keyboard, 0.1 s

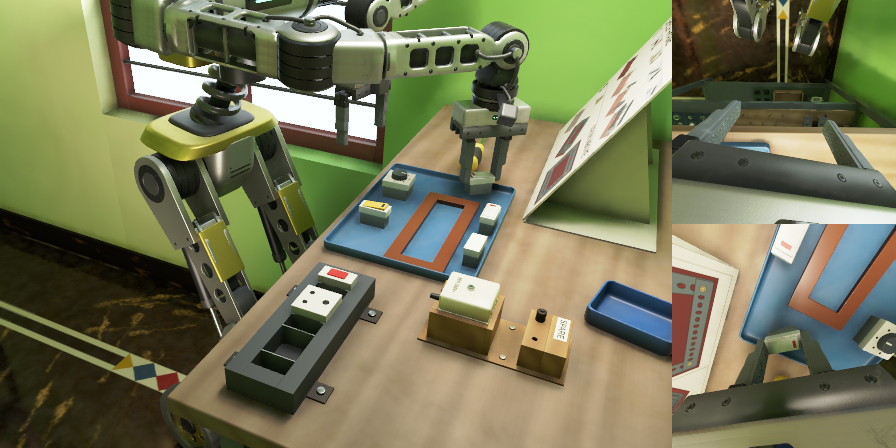R 249 425 885, 0 100 0, -97 -1 -24, 44. L 57 413 1042, 0 100 0, 61 0 79, 110. Camera 470, 1 51 86, 100 -2 0

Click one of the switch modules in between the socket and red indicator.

R> r8 x10
